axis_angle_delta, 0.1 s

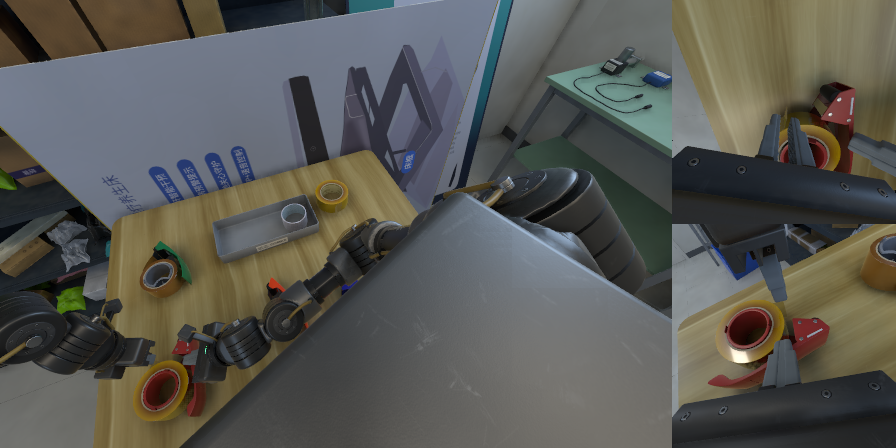R 405 124 73, 50 61 -62, 77 -63 0, 0. L 474 198 77, 4 0 -100, -67 -75 -2, 12. Base. Camera 101 -50 757, 42 -39 -82, -69 -73 0

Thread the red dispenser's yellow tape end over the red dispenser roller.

right position: 0.0 -0.2 -1.1; rotation: -0.86 0.52 0.04 1.6; gripper: 0.0
left position: 0.4 -0.7 -1.2; rotation: 0.04 0.83 -0.56 2.5
base: 0.0 0.0 0.0
